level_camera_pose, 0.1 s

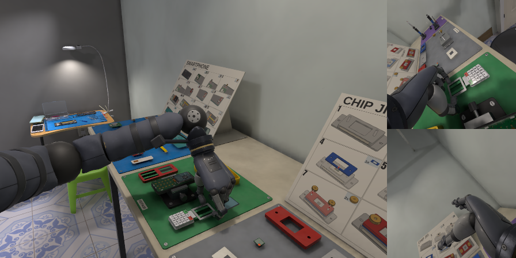R 229 122 -6, 25 -9 96, 87 -41 -27, 96, tips 15 -12 123, 21 106 124, 4 106 125, -13 107 122, -28 104 102. L 41 403 470, 0 100 0, -52 0 85, 22, tips 17 -21 107, 17 -71 109, 6 -45 63, -10 -43 56, -22 -42 51. Camera 406, 0 38 93, 100 -1 0
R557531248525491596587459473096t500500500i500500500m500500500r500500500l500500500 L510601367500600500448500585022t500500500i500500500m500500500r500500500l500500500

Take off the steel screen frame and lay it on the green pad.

L510601367500600500448500585025t500503500i500497500r500501501
